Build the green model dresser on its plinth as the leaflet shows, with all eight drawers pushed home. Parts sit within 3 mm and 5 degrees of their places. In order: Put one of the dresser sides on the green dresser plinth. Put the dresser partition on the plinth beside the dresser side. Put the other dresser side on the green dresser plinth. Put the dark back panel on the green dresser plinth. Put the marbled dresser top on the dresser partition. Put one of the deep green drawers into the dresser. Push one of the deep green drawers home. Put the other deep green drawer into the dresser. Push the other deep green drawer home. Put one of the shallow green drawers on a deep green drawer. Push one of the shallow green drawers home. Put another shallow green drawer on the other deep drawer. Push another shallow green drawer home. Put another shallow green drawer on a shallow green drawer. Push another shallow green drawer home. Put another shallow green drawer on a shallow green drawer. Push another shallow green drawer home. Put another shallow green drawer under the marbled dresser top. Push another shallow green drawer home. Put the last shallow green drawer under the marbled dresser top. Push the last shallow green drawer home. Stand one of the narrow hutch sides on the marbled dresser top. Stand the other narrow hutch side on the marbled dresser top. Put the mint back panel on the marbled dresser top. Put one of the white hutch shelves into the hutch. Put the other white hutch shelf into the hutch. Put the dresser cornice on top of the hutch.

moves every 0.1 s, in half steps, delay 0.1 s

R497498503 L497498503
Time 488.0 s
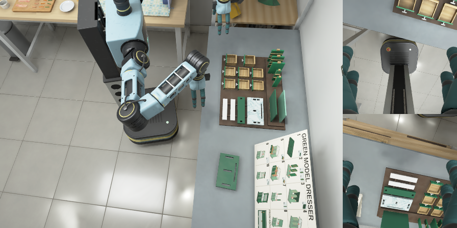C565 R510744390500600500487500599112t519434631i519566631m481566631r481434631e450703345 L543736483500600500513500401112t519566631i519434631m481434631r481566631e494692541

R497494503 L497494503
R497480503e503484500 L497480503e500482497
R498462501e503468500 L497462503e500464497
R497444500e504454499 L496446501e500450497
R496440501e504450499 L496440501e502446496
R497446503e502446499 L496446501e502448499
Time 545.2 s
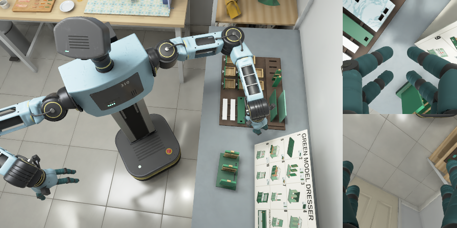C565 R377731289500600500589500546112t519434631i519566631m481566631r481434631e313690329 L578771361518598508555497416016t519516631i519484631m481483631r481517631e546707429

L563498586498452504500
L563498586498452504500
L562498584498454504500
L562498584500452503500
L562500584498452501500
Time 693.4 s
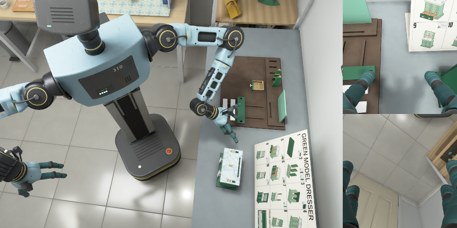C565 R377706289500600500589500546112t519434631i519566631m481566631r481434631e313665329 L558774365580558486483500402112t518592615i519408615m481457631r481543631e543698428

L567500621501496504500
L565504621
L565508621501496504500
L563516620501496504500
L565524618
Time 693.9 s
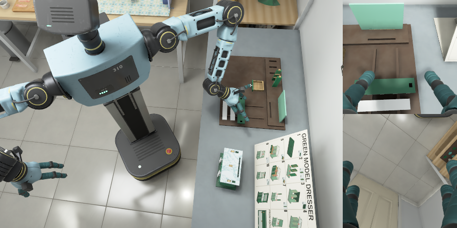C565 R377706289500600500589500546112t519434631i519566631m481566631r481434631e313665329 L572775390579560487484499401112t518592615i519408615m481457631r481543631e541681442

L564532617503496503500
L562538615503498503500
L561544614501498504500
L561546614501496504500
L560548612501496504500
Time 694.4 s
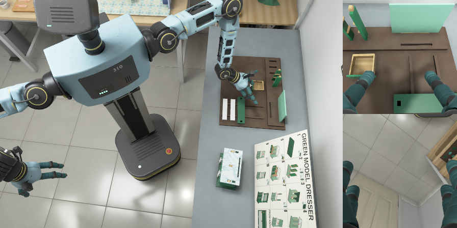C565 R377706289500600500589500546112t519434631i519566631m481566631r481434631e313665329 L586782415578562489486500401112t518592615i519408615m481457631r481543631e539675445

L554546606501496504500
L539548580
L525546550
L510534521
hold
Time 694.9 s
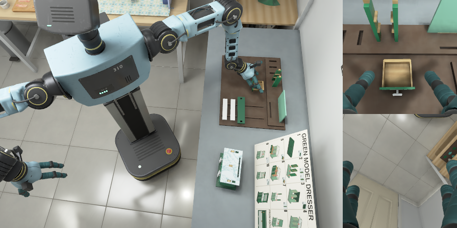C565 R377706289500600500589500546112t519434631i519566631m481566631r481434631e313665329 L597792434576564490488499401112t518592615i519408615m481457631r481543631e540682443

L497504500
hold
hold
hold
hold
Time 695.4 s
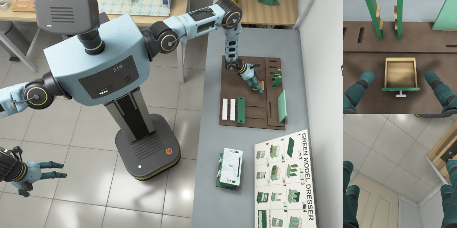C565 R377706289500600500589500546112t519434631i519566631m481566631r481434631e313665329 L597794435576564491488500401112t518592615i519408615m481457631r481543631e540684443

hold
L497498500
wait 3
L499516498500498500500
L497532497
L497544497
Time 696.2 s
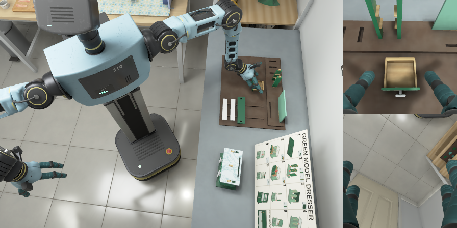C565 R377706289500600500589500546112t519434631i519566631m481566631r481434631e313665329 L597796435576564491489500401112t518592615i519408615m481457631r481543631e540685443

L499546498501498502500
L497542500
L497536500
L497524500
hold
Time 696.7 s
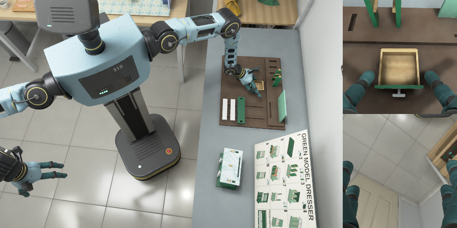C565 R377706289500600500589500546112t519434631i519566631m481566631r481434631e313665329 L597805434576565492490500401112t518592615i519408615m481457631r481543631e540693439

hold
hold
hold
Lm500516500r500484500
Lr500483500
Lm500515500r500484500
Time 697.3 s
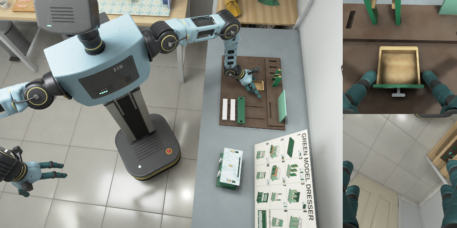C565 R377706289500600500589500546112t519434631i519566631m481566631r481434631e313665329 L597806434576565492490500401112t518592615i519408615m481463631r481537632e540695439

Lm500514500r500484499
Lm500515499r500483498
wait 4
L497480500
L493458495
L479432473
L460420447499502498500
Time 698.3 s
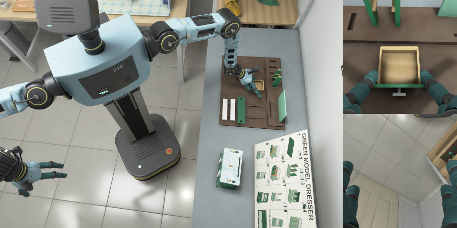C565 R377706289500600500589500546112t519434631i519566631m481566631r481434631e313665329 L597803434576565492490500401112t518592615i519408615m481464632r481534633e540692440

L446412425
L438410413499504498500
L437410409e487434527
L436412407500504500500
L433418407500504500500
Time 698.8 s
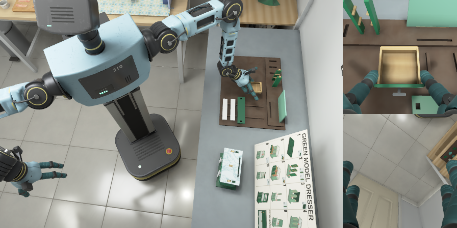C565 R377706289500600500589500546112t519434631i519566631m481566631r481434631e313665329 L586785419576565492489500401112t518592615i519408615m481464632r481534633e540677445

L431428404500506500500
L427442397
L423456392499504498500
L419472388499504498500
L418484386499504498500
